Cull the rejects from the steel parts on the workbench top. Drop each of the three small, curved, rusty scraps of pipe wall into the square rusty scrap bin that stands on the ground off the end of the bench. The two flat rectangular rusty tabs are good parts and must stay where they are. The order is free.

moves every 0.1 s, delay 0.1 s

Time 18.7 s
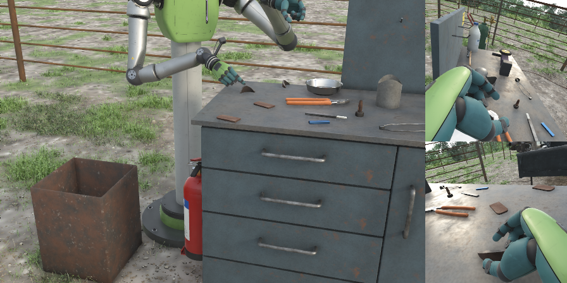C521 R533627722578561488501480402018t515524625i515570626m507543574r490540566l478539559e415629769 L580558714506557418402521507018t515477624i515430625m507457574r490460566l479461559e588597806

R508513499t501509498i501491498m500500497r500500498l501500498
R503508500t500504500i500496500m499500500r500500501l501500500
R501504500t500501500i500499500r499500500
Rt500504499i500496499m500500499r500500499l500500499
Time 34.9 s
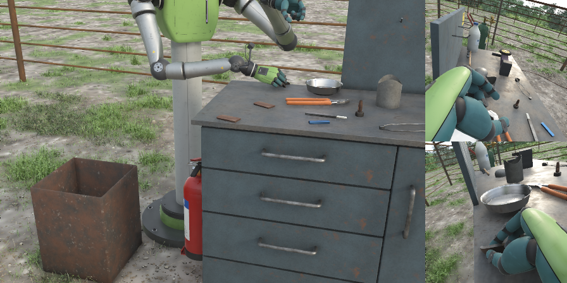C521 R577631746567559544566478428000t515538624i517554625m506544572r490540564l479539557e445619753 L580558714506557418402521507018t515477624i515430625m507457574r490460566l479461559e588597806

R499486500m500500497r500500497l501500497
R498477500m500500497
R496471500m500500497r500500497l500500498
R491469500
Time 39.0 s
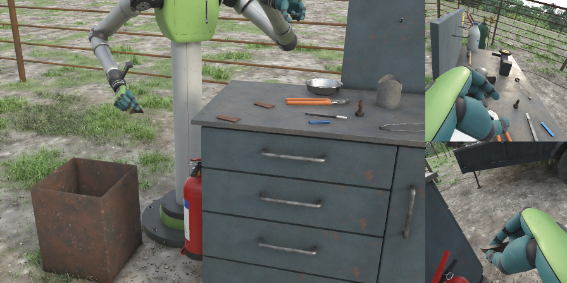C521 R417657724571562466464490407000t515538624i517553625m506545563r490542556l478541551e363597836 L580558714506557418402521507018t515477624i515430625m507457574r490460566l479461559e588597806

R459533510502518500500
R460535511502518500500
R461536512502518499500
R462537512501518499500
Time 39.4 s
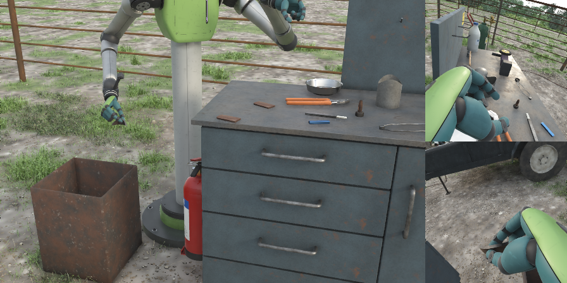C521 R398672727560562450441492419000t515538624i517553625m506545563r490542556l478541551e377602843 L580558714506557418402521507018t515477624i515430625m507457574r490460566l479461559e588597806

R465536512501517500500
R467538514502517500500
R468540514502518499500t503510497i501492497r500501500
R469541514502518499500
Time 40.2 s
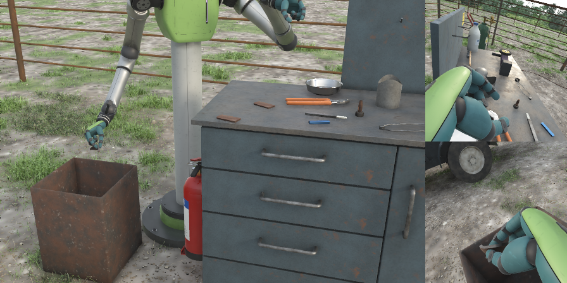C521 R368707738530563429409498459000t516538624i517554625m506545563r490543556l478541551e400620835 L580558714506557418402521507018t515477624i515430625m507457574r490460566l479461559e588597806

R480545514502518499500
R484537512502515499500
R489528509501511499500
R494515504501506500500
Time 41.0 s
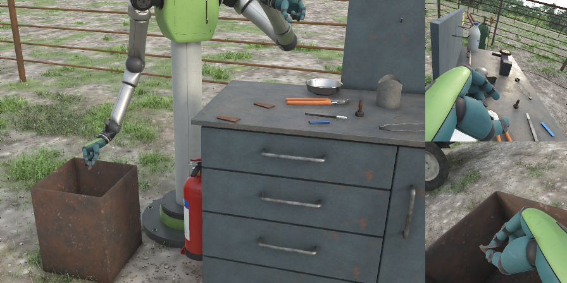C521 R359727745512564424401500485000t516538624i517554625m506545563r490543556l478541551e405627820 L580558714506557418402521507018t515477624i515430625m507457574r490460566l479461559e588597806

hold
Rt501505498i501496498
Rt500501500i500499500
Rt500499500i500501500
Rt500498500i500501500
Rt500498500i500502500
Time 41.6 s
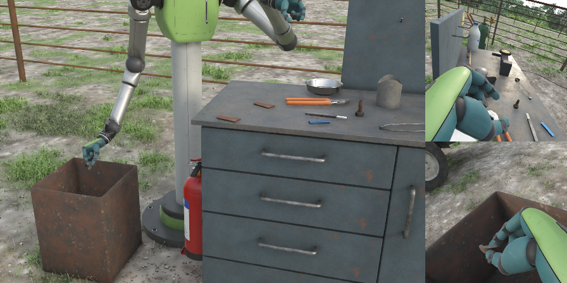C521 R358727745512564424401500485000t516536624i517555625m506545563r490543556l478541551e405627820 L580558714506557418402521507018t515477624i515430625m507457574r490460566l479461559e588597806

Rt500497500i499503500
Rt500494500i499507500m500500503r500500503l501498502
Ri499507500m500498507r500500504l501498505
Rm500497506r500499503l500499504
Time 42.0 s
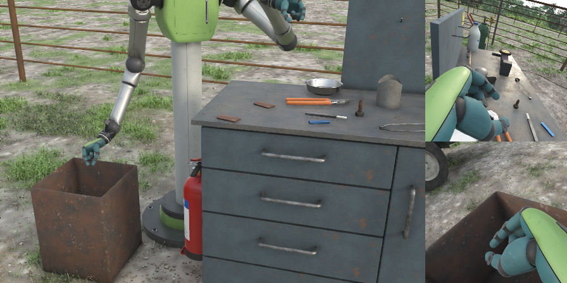C521 R358727745512564424401500485005t515532624i516559625m507545565r490543558l478540552e405627820 L580558714506557418402521507018t515477624i515430625m507457574r490460566l479461559e588597806

Rm500499506r500498506l500501504
Ri499502500m500501504r500499504l500500504
Rl501499504e494499500
Rm500500502r500500502e487497502
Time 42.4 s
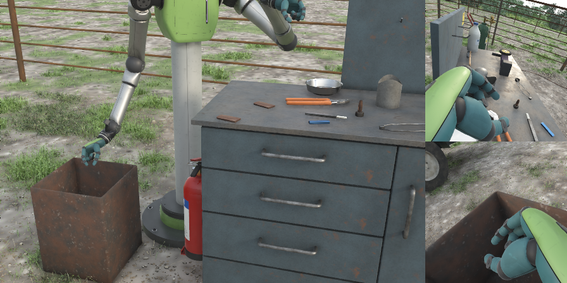C521 R359727745512564424401500485009t516530624i515564625m507544572r490541563l478540557e404627820 L580558714506557418402521507018t515477624i515430625m507457574r490460566l479461559e588597806

R499500500e484496502
Rm500500501e484496501
R500500499499500500500m500500501r500499501e483496500
Re483495499
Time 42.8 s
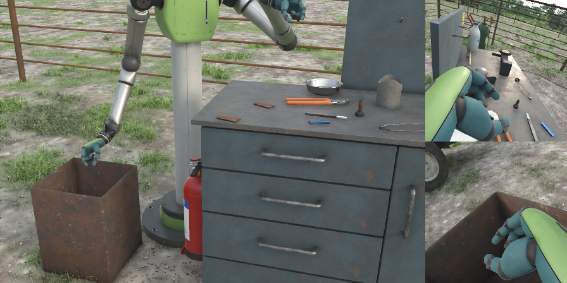C521 R358727744512564424401500485009t516530624i515565625m507544573r490541565l479539559e397625820 L580558714506557418402521507018t515477624i515430625m507457574r490460566l479461559e588597806

Re482495498
Re482495497
Re482495496
R500499500t499497500i500502500e481494495
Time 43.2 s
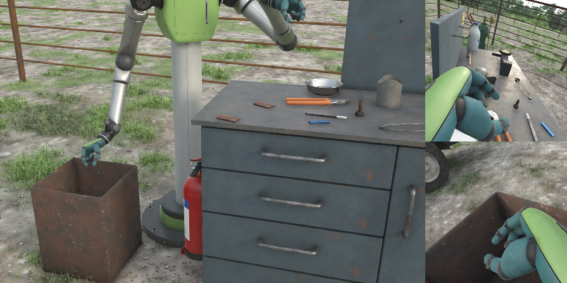C521 R358727745511564424401500485009t516530624i515565625m507544574r490540566l479539559e390623819 L580558714506557418402521507018t515477624i515430625m507457574r490460566l479461559e588597806

R501493500t499492500i500507500e485492504
R502484501t500486500i500513500e491490518
R503473503t500483500i500516500e495485532
R503463503t500486500i500513500e494480537
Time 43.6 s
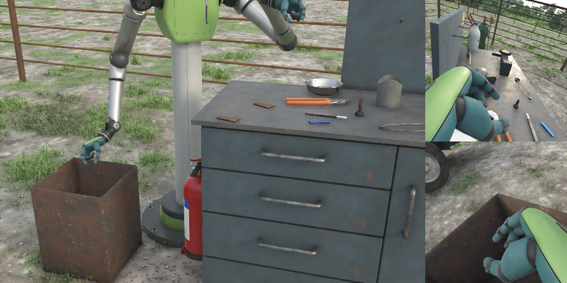C521 R359722745511564424401500485024t515520624i515574625m507544574r490540566l479539559e385619826 L580558714506557418402521507018t515477624i515430625m507457574r490460566l479461559e588597806

R503458502t500492500e489476535
R504458502e490476531
R504457502e487474527
R504457503e483473522
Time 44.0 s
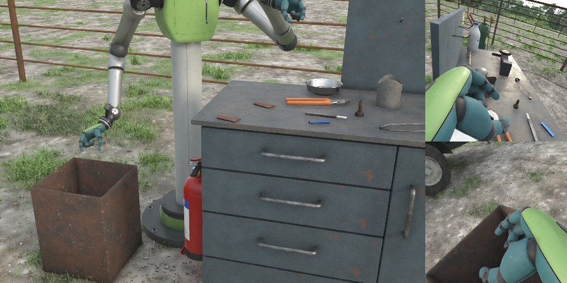C521 R361705746511564424401500485039t515509624i515584625m507544574r490540566l479539559e381608840 L580558714506557418402521507018t515477624i515430625m507457574r490460566l479461559e588597806

R503464502e487477518
R503473502e494483514
R502483501
hold
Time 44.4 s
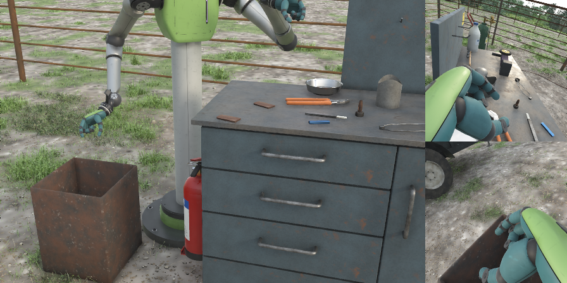C521 R362690748511564424401500485039t515509624i515584625m507544574r490540566l479539559e377600846 L580558714506557418402521507018t515477624i515430625m507457574r490460566l479461559e588597806

hold
R500500500
hold
hold
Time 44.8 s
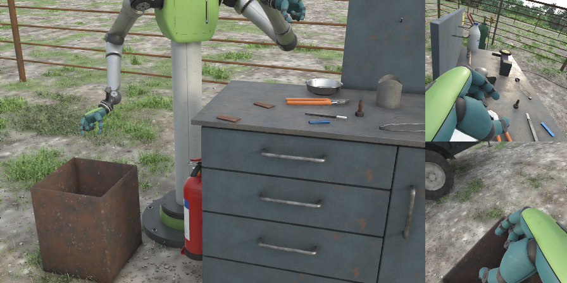C521 R362690748511564424401500485039t515509624i515584625m507544574r490540566l479539559e377600846 L580558714506557418402521507018t515477624i515430625m507457574r490460566l479461559e588597806

hold
hold
hold
hold
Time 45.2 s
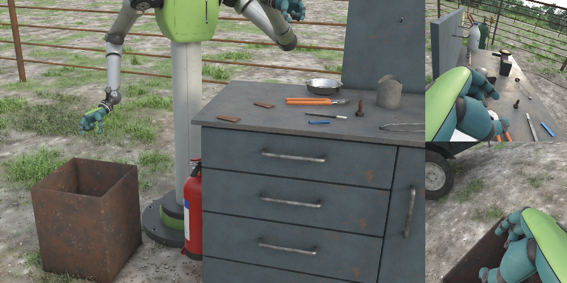C521 R362690748511564424401500485039t515509624i515584625m507544574r490540566l479539559e377600846 L580558714506557418402521507018t515477624i515430625m507457574r490460566l479461559e588597806

hold
hold
hold
hold
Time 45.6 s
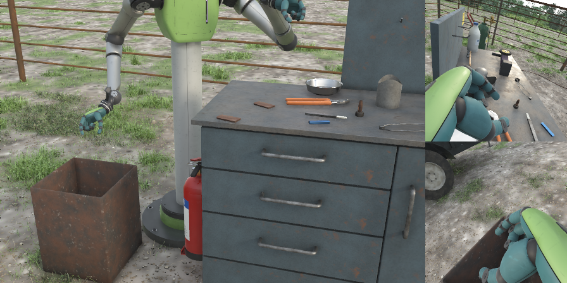C521 R362690748511564424401500485039t515509624i515584625m507544574r490540566l479539559e377600846 L580558714506557418402521507018t515477624i515430625m507457574r490460566l479461559e588597806

done
